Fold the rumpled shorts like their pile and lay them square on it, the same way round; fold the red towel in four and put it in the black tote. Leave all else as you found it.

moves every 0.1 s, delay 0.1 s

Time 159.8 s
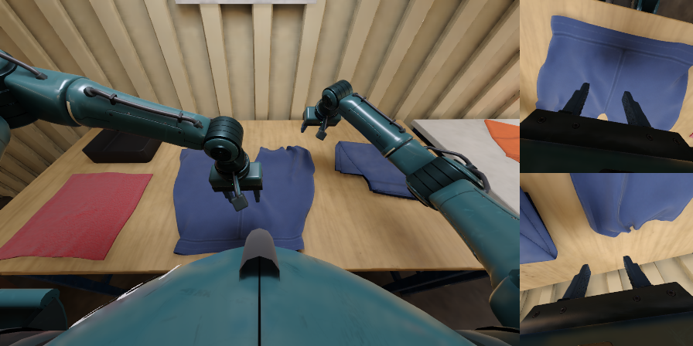C548 R550597400497586551400497499060e588564307 L490598322509599510400509501060e414521312 E500548

R501520500e501518500 L500520500e500519500
R500521500e500521500 L500521501e500521500
R500517500e500518500 L500517500e499518499
R500510500e500511501 L500510500
hold
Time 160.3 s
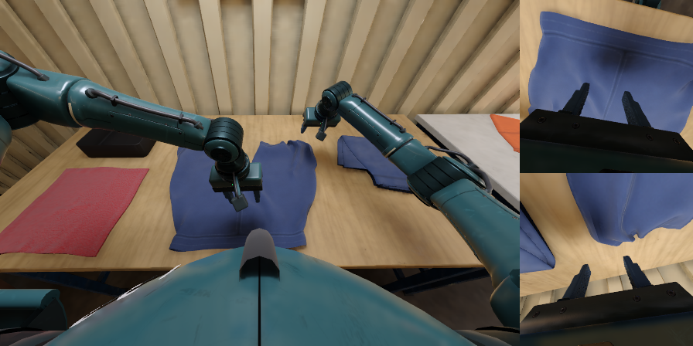C548 R550598400497586551400498499060e588564307 L490599322509599510400509501060e414521312 E500548

hold
hold
hold
R500504502500496498485 L516505492499500501485
R501507505499493495500 L531509484498500502500
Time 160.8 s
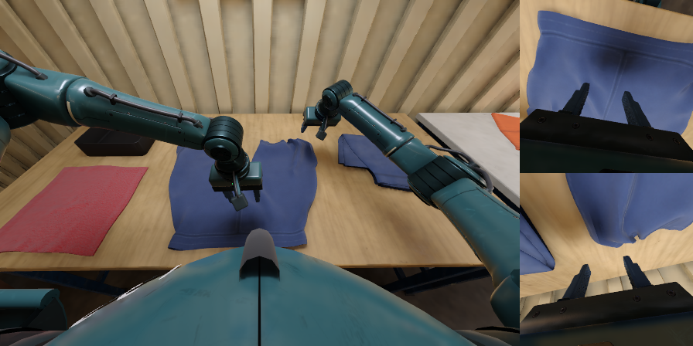C548 R550597400497586551400498498060e588563307 L491599322509599510400509501060e415521312 E500548

R502508506499492494500 L538511481497500502500
R501507506500491494500 L537512481497500502500e543507511
R500508505500491494500 L536511481497500502500e544505508
R501508506499491494500 L537511480498500502500
R501508506499492494500 L537511481498500502500
